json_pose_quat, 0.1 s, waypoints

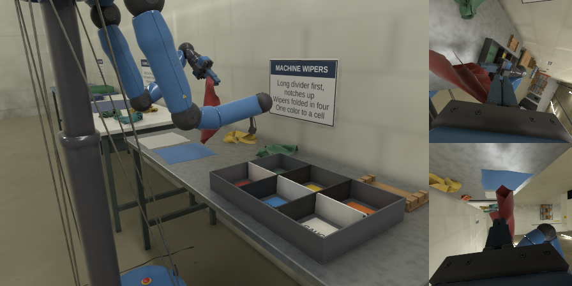R 474 -21 226, -12 91 -39, -97 -19 -14, 2. L 480 63 375, 22 -76 -61, 18 -59 79, 6. Base. Camera -264 -1117 512, 50 82 -29, 85 -53 -5
{"right": {"position": [0.474, -0.021, 0.226], "rotation": [0.394, -0.667, 0.499, 0.388], "gripper": 0.002}, "left": {"position": [0.480, 0.063, 0.375], "rotation": [0.435, 0.889, 0.132, 0.062], "gripper": 0.006}, "base": [0.000, 0.000, 0.000]}

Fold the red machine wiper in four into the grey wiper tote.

{"right": {"position": [0.476, -0.025, 0.229], "rotation": [0.399, -0.669, 0.513, 0.361], "gripper": 0.000}, "left": {"position": [0.481, 0.066, 0.371], "rotation": [0.429, 0.889, 0.146, 0.071], "gripper": 0.000}}
